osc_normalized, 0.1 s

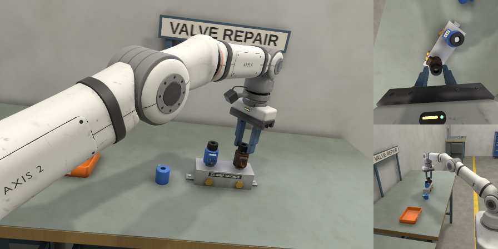R 615 -500 121, 1 1 -100, 81 59 1, 36. Base. Camera -51 -286 443, 92 -7 -38, -3 -99 12

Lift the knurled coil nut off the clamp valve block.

[0.002, -0.001, 0.002, 0.002, 0.001, -0.044, 1.00, 0.000, 0.000, 0.000]
